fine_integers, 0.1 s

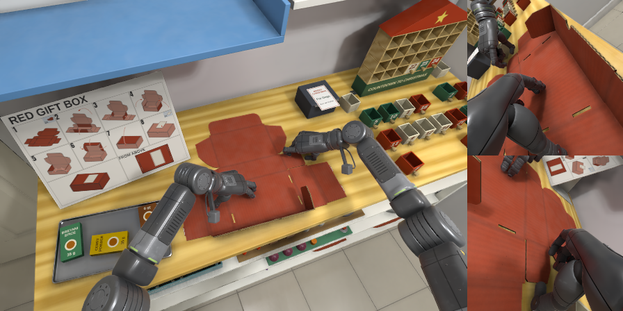R 655 -227 8, 24 10 -96, 32 93 17, 30, tips 16 16 107, 16 78 107, 6 44 74, -10 40 66, -21 39 60. L 543 20 15, 7 -2 -100, -12 99 -3, 96, tips 15 13 122, 23 -106 124, 7 -106 125, -10 -40 66, -22 -39 60. Base. Camera 188 117 795, 55 -14 -83, -22 -97 2
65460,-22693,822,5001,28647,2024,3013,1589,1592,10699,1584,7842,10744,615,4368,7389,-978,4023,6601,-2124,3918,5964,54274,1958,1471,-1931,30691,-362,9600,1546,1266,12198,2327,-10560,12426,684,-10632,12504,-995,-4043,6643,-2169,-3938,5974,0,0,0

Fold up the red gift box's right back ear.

65569,-22153,-65,4939,28594,1976,2993,1587,1592,10664,1545,7888,10743,616,4305,7340,-981,4028,6608,-2100,3918,5971,54121,2396,-127,-1934,30810,119,8886,1504,811,12327,2308,-10569,12422,612,-9629,12736,-996,-4044,6630,-2065,-3877,5944,-6,1,0
